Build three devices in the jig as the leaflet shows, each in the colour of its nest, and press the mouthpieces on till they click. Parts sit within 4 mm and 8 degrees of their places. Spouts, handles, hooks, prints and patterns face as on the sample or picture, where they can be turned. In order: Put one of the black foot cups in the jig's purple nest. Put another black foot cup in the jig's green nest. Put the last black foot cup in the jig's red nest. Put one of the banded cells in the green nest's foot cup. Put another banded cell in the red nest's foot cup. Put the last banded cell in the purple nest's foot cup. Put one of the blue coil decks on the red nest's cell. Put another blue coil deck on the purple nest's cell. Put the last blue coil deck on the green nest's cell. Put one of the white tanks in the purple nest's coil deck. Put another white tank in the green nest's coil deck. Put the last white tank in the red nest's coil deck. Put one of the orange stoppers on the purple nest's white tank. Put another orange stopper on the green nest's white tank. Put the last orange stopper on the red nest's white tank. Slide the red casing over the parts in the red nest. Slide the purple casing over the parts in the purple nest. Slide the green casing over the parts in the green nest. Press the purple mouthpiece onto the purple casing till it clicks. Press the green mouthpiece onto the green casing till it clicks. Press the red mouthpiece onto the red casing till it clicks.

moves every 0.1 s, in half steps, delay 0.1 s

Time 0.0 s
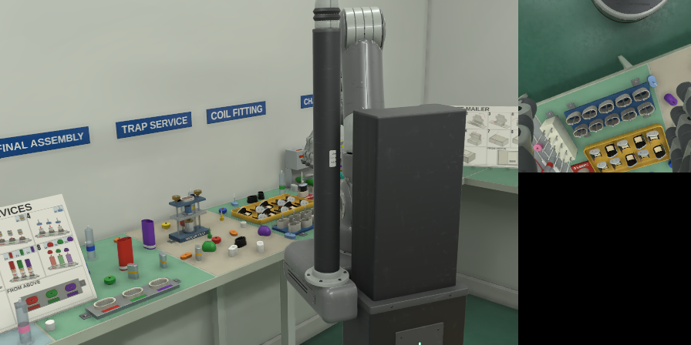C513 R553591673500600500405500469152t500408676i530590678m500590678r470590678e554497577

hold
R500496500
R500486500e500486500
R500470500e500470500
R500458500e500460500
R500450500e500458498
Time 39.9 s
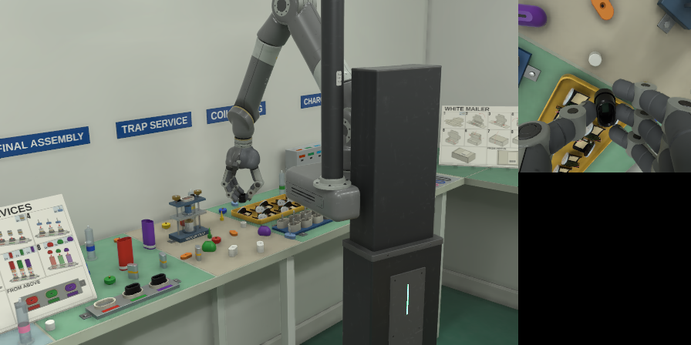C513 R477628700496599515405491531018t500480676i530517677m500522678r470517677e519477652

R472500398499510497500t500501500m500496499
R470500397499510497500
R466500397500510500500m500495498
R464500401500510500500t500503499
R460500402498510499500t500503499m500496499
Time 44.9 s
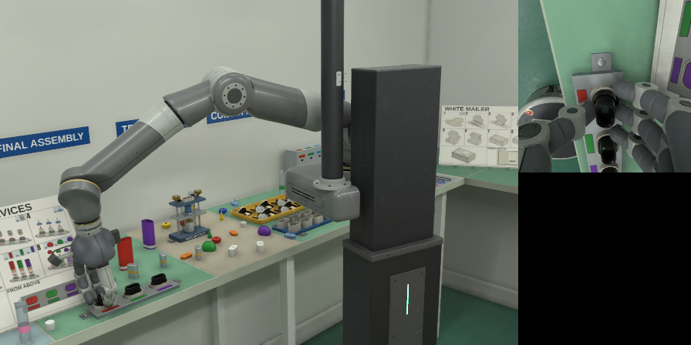C513 R399645558505599515440491580019t500479676i530518677m500521678r470518677e477528577

R503502503
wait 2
Rt500502499m500497499
Rt500501500m500499500
Rt500499500i500501500m500501500r500501500
Rt500498500i500503500m500502500r500503500
Rt500496500i500504500m500503500r500504500
Rt500495500i500505500m500504500r500505500
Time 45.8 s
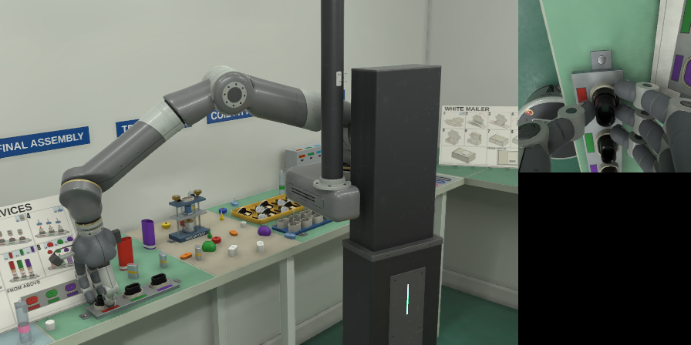C513 R400645558505599515440491580022t500477676i530520677m500523678r470520677e477528577

Rt500493500i500505500r500505500
Rt500494500
Rt500497500i500503501r500503501
hold
Rt500501500
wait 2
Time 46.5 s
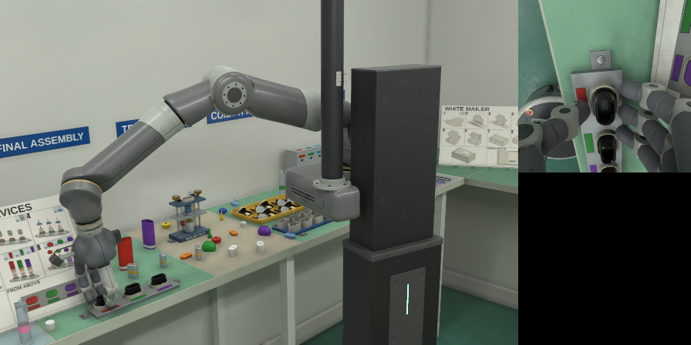C513 R400646558505599515440491580031t500471676i530526678m500526678r470526678e477528577

hold
R500476500
R502454505500498500500
R518448526500486500500
R536460548499472497500
R543472561500466496500
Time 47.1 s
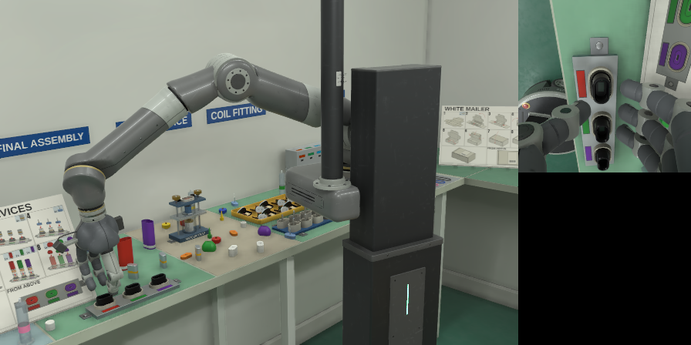C513 R403636563504599515432492573031t500472676i530526678m500526678r470526678e480516581

R547482567501466496500
R547488569501466496500
R547490569500466496500
R548492571500466494500
R548494571501466496500
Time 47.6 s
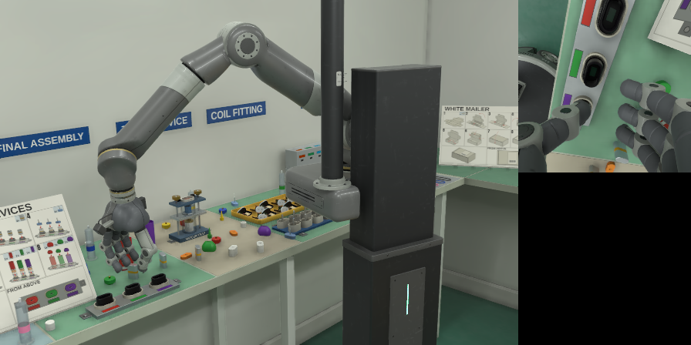C513 R416633582502599516412494546031t500472676i530526678m500526678r470526678e487500592

R547496569501466496500
R549496570501466496500
R548496571503466497500
R547496569503466497500
R547498569501466496500
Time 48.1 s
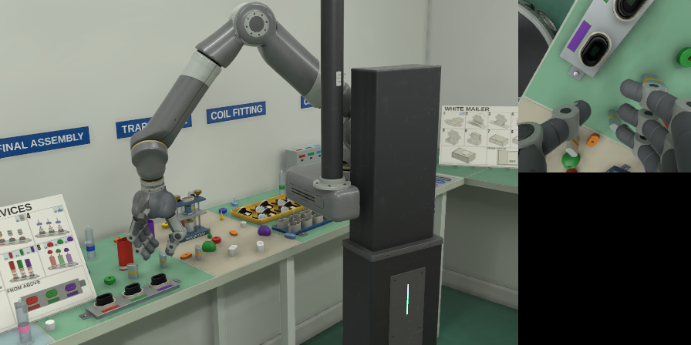C513 R429632602498598517401496515031t500472676i530526678m500526678r470526678e494489603

R548498571501466496500
R548500571503466497500
R549502570503466497500
R547506569503466497500
R545512568503466497500
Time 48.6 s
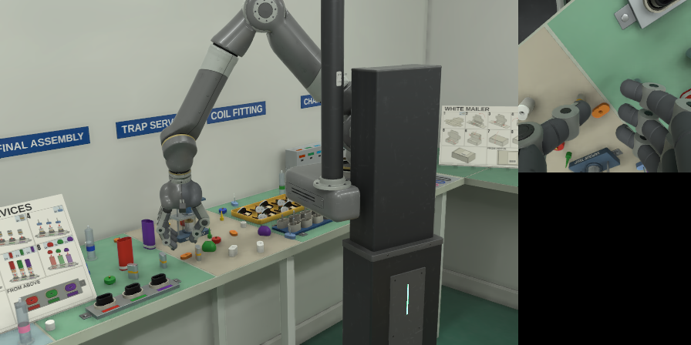C513 R442632621495598518402498481031t500472676i530526678m500526678r470526678e500482613

R536522552503472497500
R525530535503480499500
R511522517501490498500
hold
R500498500
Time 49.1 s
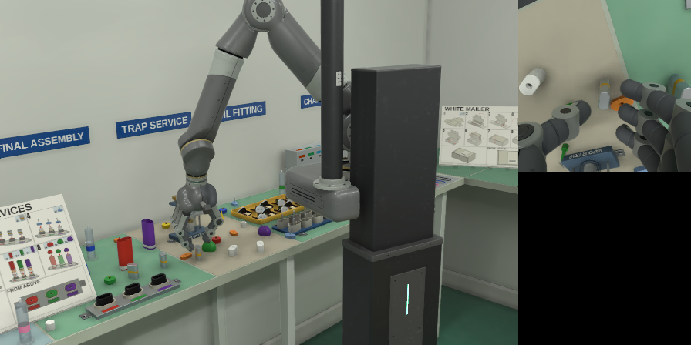C513 R447637629493598518406500465031t500472676i530526678m500526678r470526678e499483617

hold
hold
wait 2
R499500502
hold
hold
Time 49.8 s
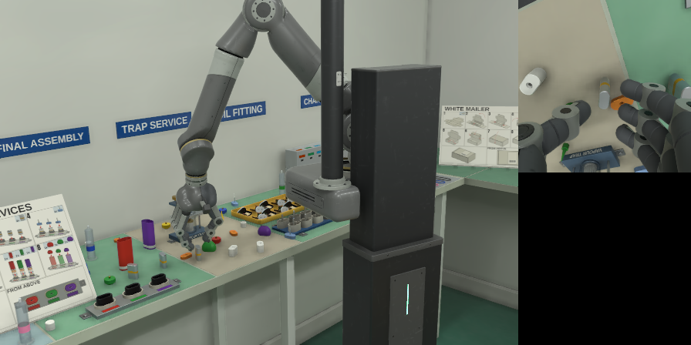C513 R447637629494598518406500466031t500472676i530526678m500526678r470526678e499483617

hold
R500518500502504501500t500503500i500497500m500497500r500497500
R502536501502508501500t500503499i500498499m500498499r500498499
R500540500500506500500t500503500i500497500m500497500r500497500
R500532500t500503499m500498499
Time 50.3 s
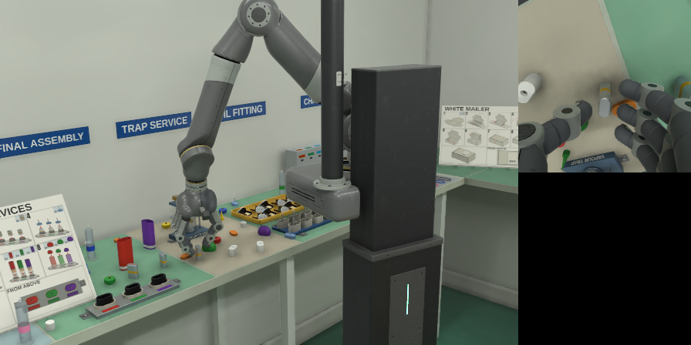C513 R447642630494598519405500469027t500474676i530524678m500524678r470524678e496485615

R502518501t500499500i500501500m500501500r500501500
Rt500500501i500499500m500499500r500499500
Rt500500501
R502500501i500499500m500499500r500499500
Rt500504500i500496500m500497500r500496500
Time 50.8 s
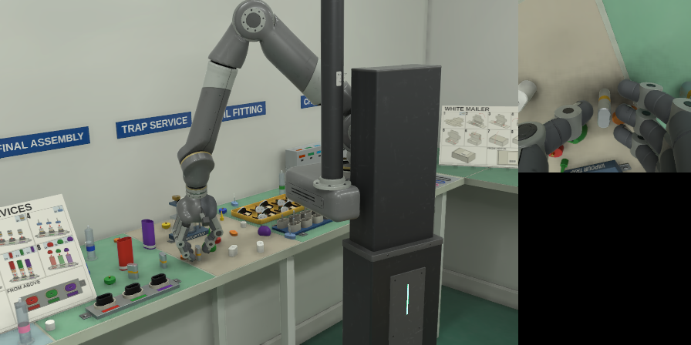C513 R447646630494598519405500470025t500475676i530523678m500523678r470523678e493488614

Rt500506500i500495500m500495500r500495500
Rt500506500i500495500r500495500
Rt500505500i500495500m500495500r500495500
R500500500t500502499i500499500m500499500r500499500
Rt500505498i500498499m500498499r500498499
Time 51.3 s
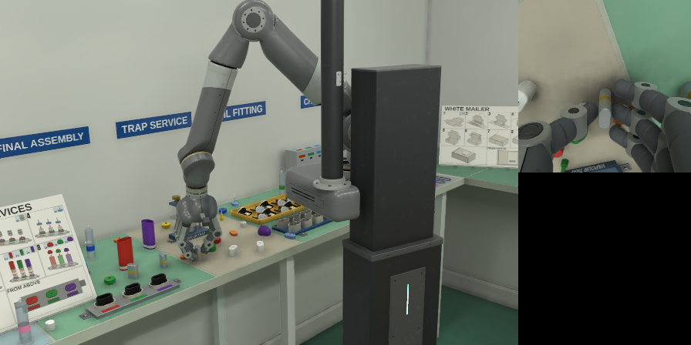C513 R447646630494598519405500470013t500481676i530517678m500517678r470517678e493488614

R500498500t500502499i500499500m500499500r500499500
R500482500500502500500t500504499i500498500m500498500r500498500
R498466495500506500500t500504499i500498500r500498500
R488458476499516502500m500497499
R474460456499526502500m500496498
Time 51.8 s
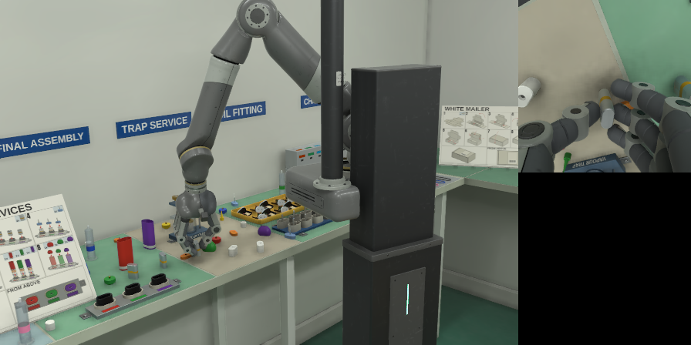C513 R447641629495598519404500473011t500484675i530515678m500518678r470515678e495486615

R464466442499532502500m500495498
R464474437500534500500
R464478437500534500500i500499500
R462478437499534502500
R462480437501532503500
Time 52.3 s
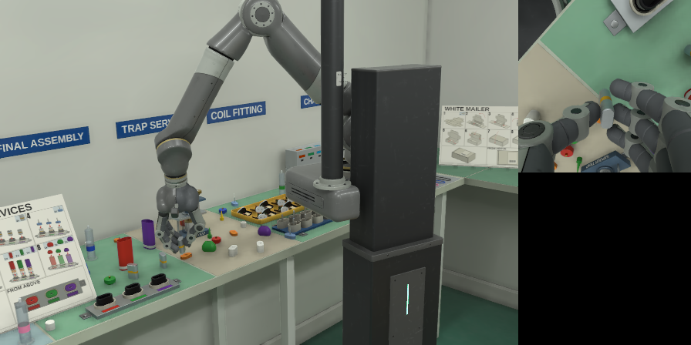C513 R436632611500598520400498507010t500484675i530514678m500518678r470514678e496486606

R462482437501532503500
R462484437499534502500e488520459
R462484437499534502500
R463486435501532503500
R461488434501532503500
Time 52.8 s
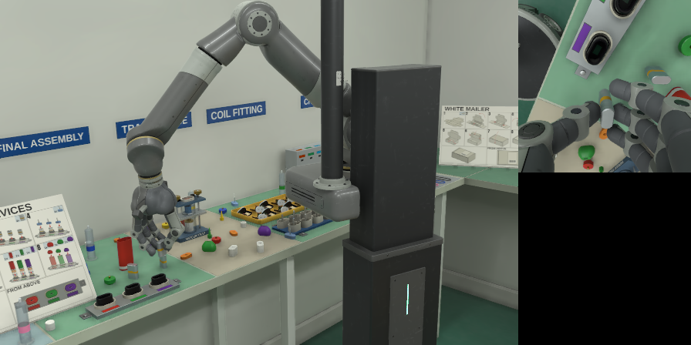C513 R427628595504598520406497535010t500484675i530514678m500518678r470514678e494490597

R461492434499532502500
R460496436499532502500
R462506437501534503500
R465516440501532503500
R474530456501526503500
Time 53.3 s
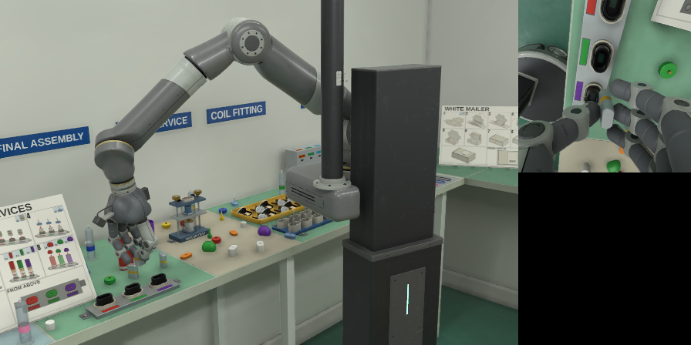C513 R416627577509598519422495563010t500484675i530514678m500518678r470514678e488501587

R485538477499520502500
R495526492499512502500
R498508499
hold
hold
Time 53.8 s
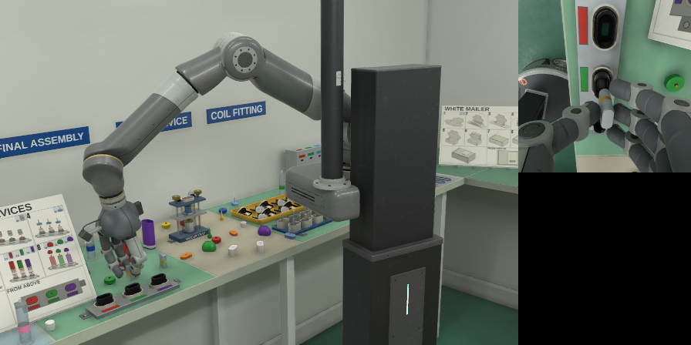C513 R413634572510598518431494572010t500484675i530514678m500518678r470514678e484509583

R500506494502498505500
R500510487505496508500
R502512490
R503512499
R500514504
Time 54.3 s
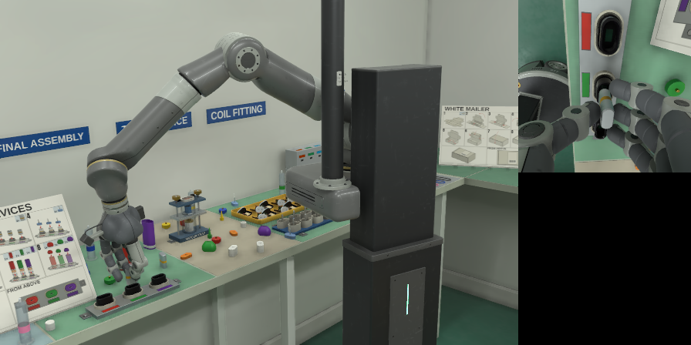C513 R413636570506598521430489571010t500484675i530514678m500518678r470514678e485509580

R500512500
R501512498
R500512500
R502514501
R500514500
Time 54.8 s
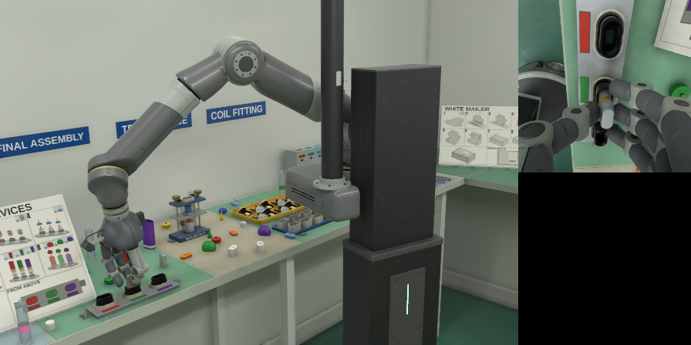C513 R413640570506598521430490571010t500484675i530514678m500518678r470514678e484512580

R500510500
hold
hold
R502500501502500501500t500502500m500496499
Rt500501500m500499500
Rt500499500i500501500m500501500r500501500
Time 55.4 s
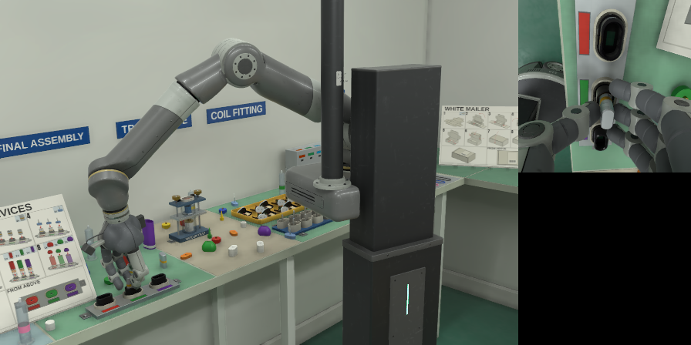C513 R413641570506598521430489571010t500484675i530514678m500518678r470514678e483512579

Rt500498500i500503500m500502500r500503500
Rt500496500i500504500m500503500r500504500
Rt500495500i500505500m500504500r500505500
R500500500t500491500i500509500m500507500r500508500
Rm500504500r500507500
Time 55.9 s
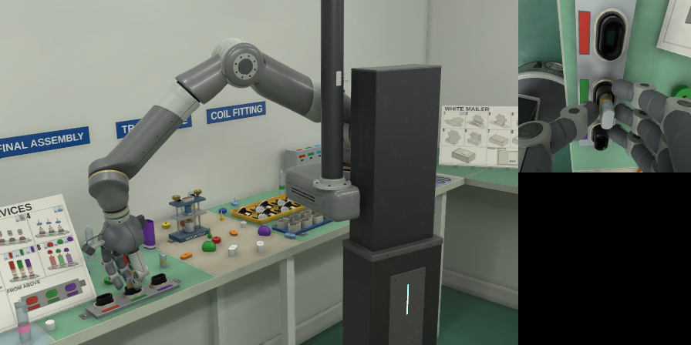C513 R413641570506597522430489571018t500480675i530518678m500522678r470519678e483513579

hold
hold
Rt500498500
Ri500501500
R500496500
R500476500
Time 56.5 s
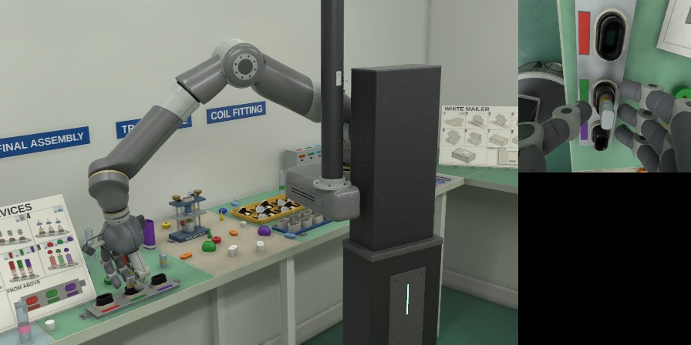C513 R413641570506597522430489571029t500473675i530525678m500525678r470525678e483513579

R501456503
R504448512497490501500
R507452526496480500500
R511466540494474500500
R511484549494470500500
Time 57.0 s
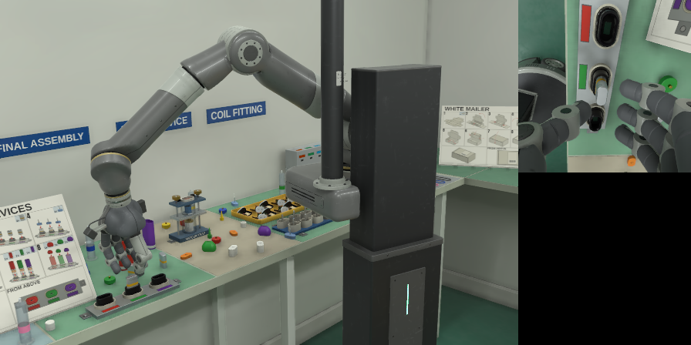C513 R414630574503598520423490563029t500472676i530525678m500525678r470525678e488502585

R511494555494468500500
R513496556494468500500
R513498556492468499500
R513500556492468499500
R512502558494468500500
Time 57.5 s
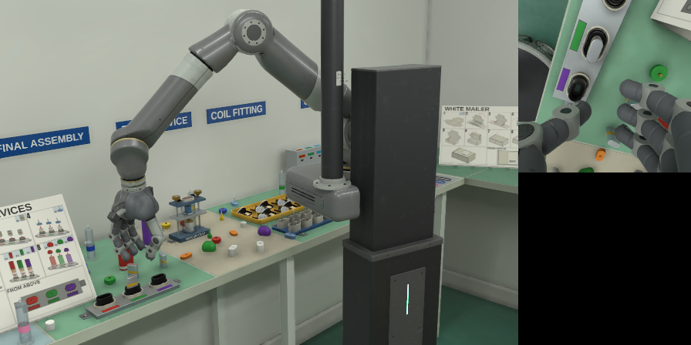C513 R417629589498599513408493538029t500472676i530525678m500525678r470525678e490493599

R513504556494468498500
R513504556493470497500
R512506558493470497500
R513506556494468498500
R512508554495468496500
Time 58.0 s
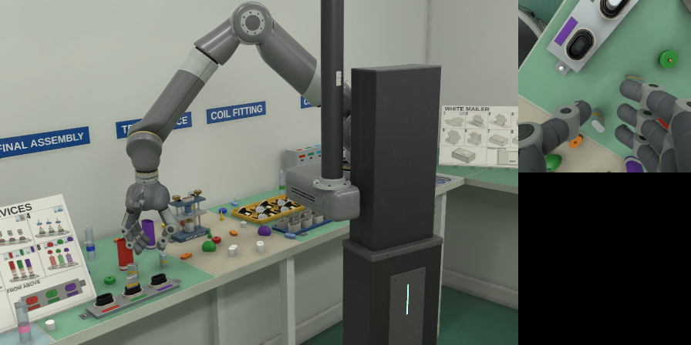C513 R421630604497600506400496508029t500472676i530525678m500525678r470525678e491490614

R512514554493468495500
R510520553493470495500
R508528541495474496500
R505534526497478497500
R504522512
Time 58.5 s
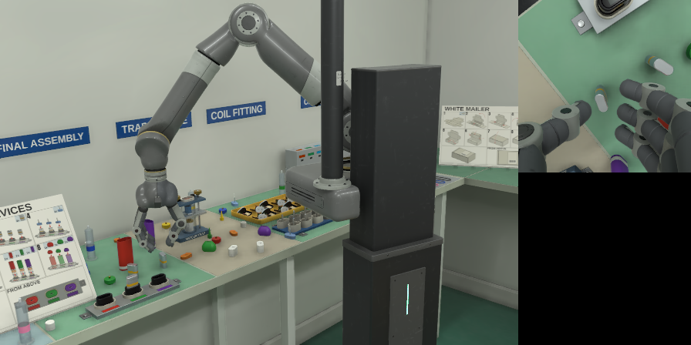C513 R423636617499600500402499480029t500472676i530525678m500525678r470525678e488493626

R502508505
R502498501500500500500
hold
hold
R497518501
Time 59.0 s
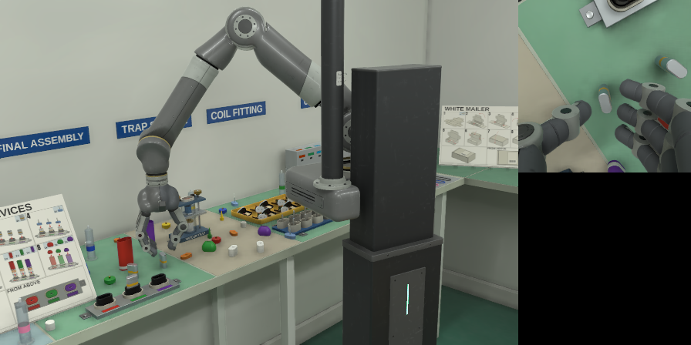C513 R424638618500600500403500477029t500472676i530525678m500525678r470525678e488494627

R497536501500498500500
R498540499
R500532500
R502518501
hold
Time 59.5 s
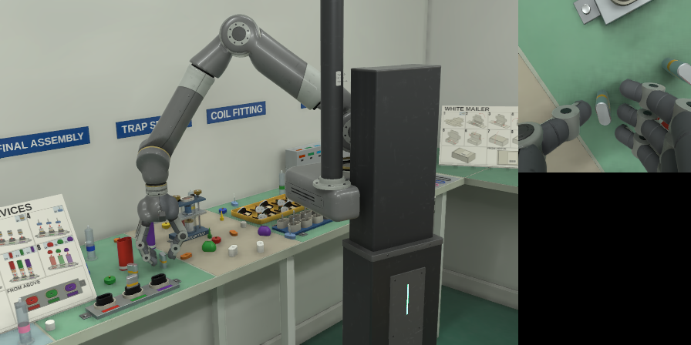C513 R424646618500600500403500476029t500472676i530525678m500525678r470525678e483499627

hold
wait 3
R501498498
hold
hold
hold
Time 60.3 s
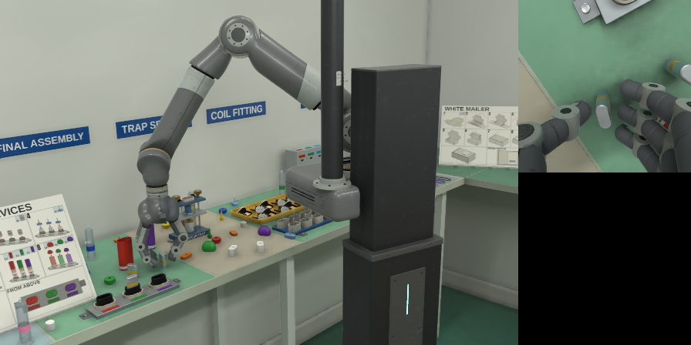C513 R424646618500600500403500476029t500472676i530525678m500525678r470525678e484499627

Rt500503500i500497500m500495500r500497500
Rt500510500i500490500r500490500
Rm500495499
Rt500504500i500496500m500494500r500496500
Rt500501500m500498500
Rt500502500i500499500m500498500r500499500
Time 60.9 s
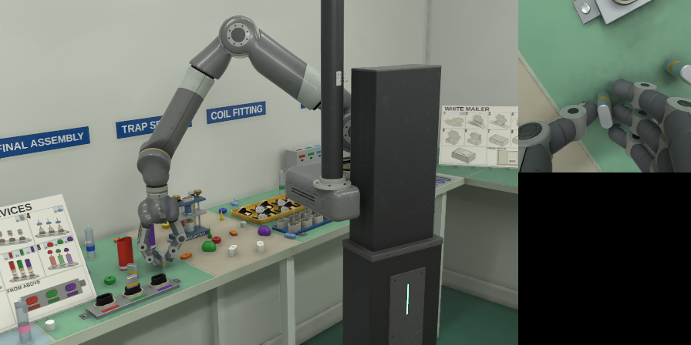C513 R424646618500600500403500476015t500480676i530517678m500518678r470517678e484499627

R500498500i500498500m500497500
R500482500500502500500i500499500m500498500r500499500
R500464496500508500500t500504498i500498499m500497499r500498499
R493450478499518502500
R485448460499530502500t500504499i500498500m500497499r500498500
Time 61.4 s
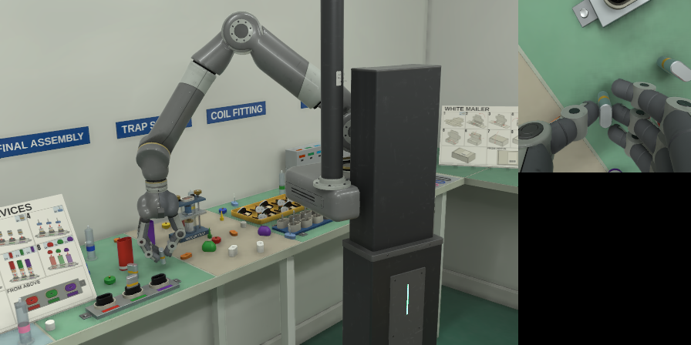C513 R423639616500600500401499483011t500482675i530515677m500517678r470515677e487495626

R479452447501536503500m500496499
R477460442502536501500i500499500r500499500
R476466440500534500500
R475470437499534502500i500499500m500495499r500499500
R475474435501536503500
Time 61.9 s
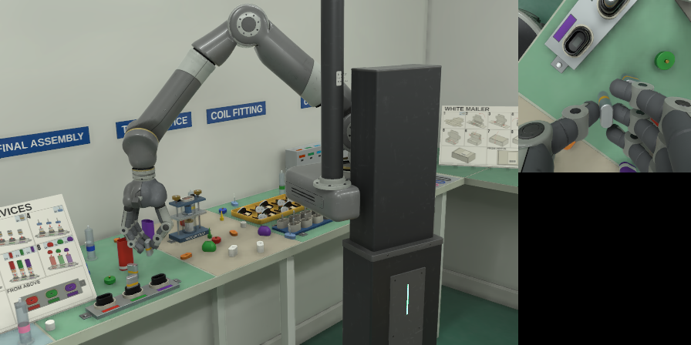C513 R416628600498600500401498517011t500483675i530514677m500517678r470514677e489492614

R474478433501536503500t500503499
R474484433499534502500r500499500
R472490432499534502500
R472494432501536503500m500496499
R473500430501536503500t500502500
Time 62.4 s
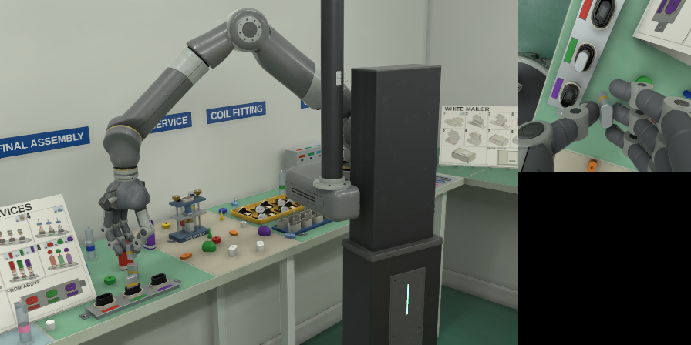C513 R409624582497600502413496549010t500483675i530514678m500517679r470513677e488496600

R473506430501534503500r500501500
R474512433501534503500t500501500
R474518433501536503500i500501500
R475524437501534503500m500497498
R480534452499530502500m500497499
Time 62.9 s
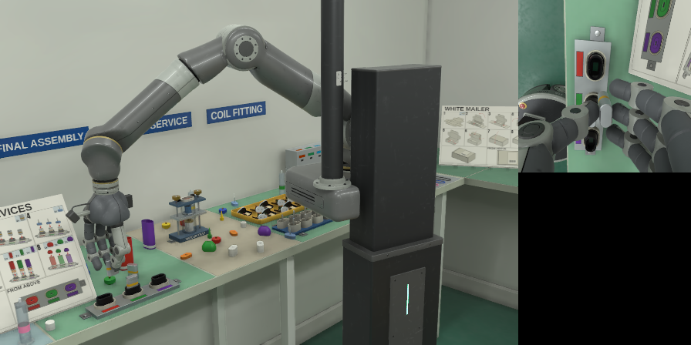C513 R402628563497600505434494575011t500482676i530514678m500516679r470514677e484507586

R488540470499524502500t500501499
R494526487499514502500r500501500
hold
R502498501t500502499
Rt500504499i500499500m500496499r500499500
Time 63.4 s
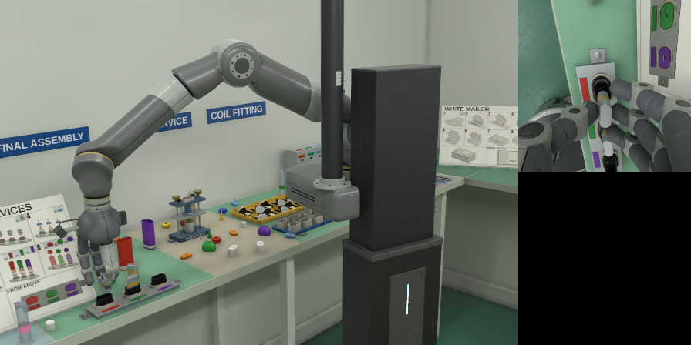C513 R400634559497600505444494582011t500482676i530514678m500516679r470514677e482513582

Rt500505499r500498500
R498500499501494503500
R499502497505488504500i500499500m500495498
R500502496505484504500t500502499m500495498
R500502496503486503500m500496498
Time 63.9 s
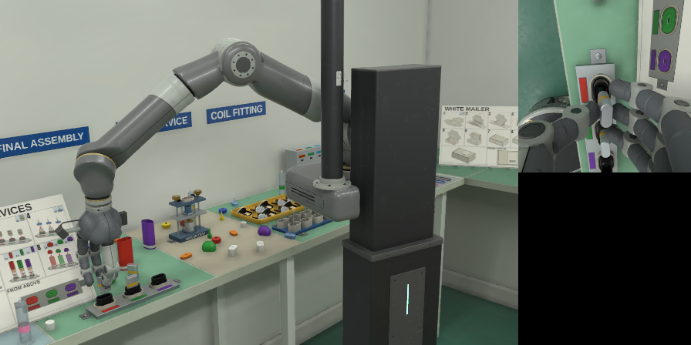C513 R400634558494600507439491579010t500483676i530513678m500517679r470513677e482512582

R499506497503492503500t500501499i500501500r500501500
R500512500t500501500
R500514500m500497499
R500512500
R502512501
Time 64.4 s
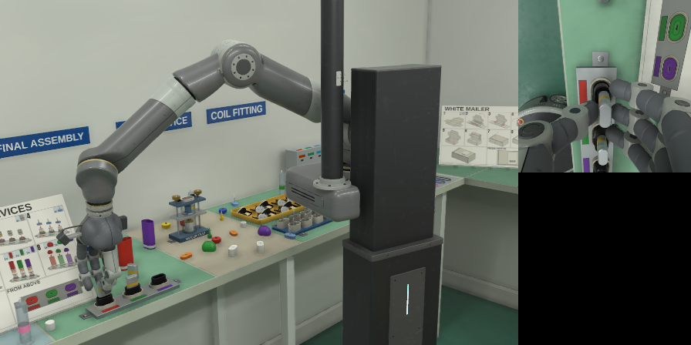C513 R399637558492599508435489575011t500482676i530514678m500516678r470513677e482514580

R502514501
R500514500
R500514500
R500510500
hold
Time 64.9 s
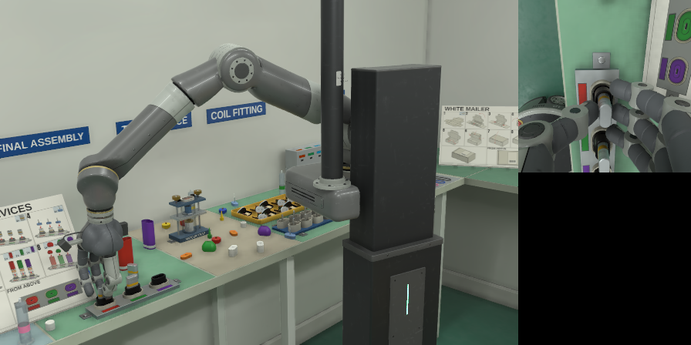C513 R399641558492599508435489575011t500482676i530514678m500516678r470513677e481515580

hold
Rt500501499m500498499
Rt500501500m500499500
Rt500499500i500501500m500501500r500501500
Rt500498500i500503500m500502500r500503500
Rt500496500i500504500m500504500r500504500
Rt500495500i500505500m500505500r500505500
Rt500492500i500508500m500507500r500509500
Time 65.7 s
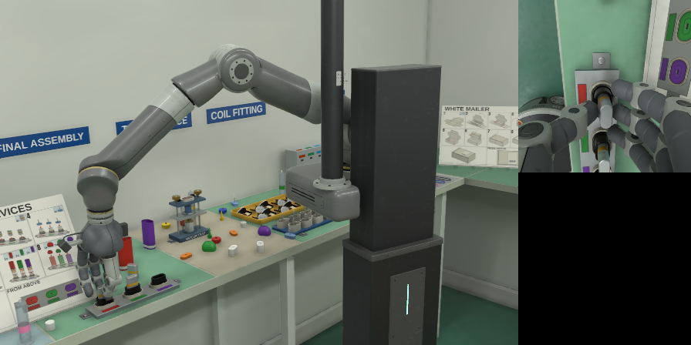C513 R399641558492599508435489575016t500480676i530517678m500519678r470516677e481516580

hold
Ri500506501r500506501
hold
hold
Rr500501500
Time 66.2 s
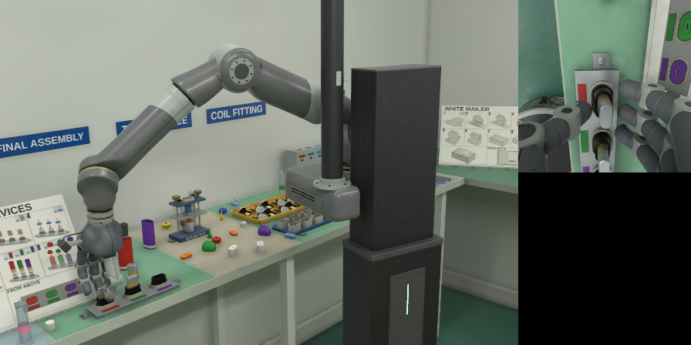C513 R399641558492599508435489575029t500473676i530525678m500525678r470525678e481516580

R502494501
R502476501
R501456503498502499500
R502450511498512499500
R502458522499524497500
R505474532499534497500
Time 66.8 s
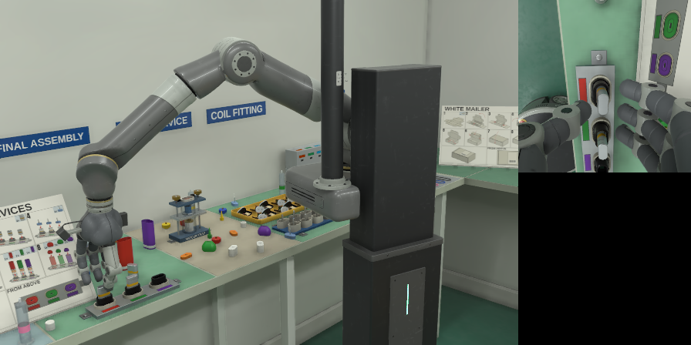C513 R400632560493599507440490579029t500472676i530525678m500525678r470525678e484510582

R506486541499536497500
R509494544497536497500
R507496545496536499500
R507498545498536499500
R508500546498536499500
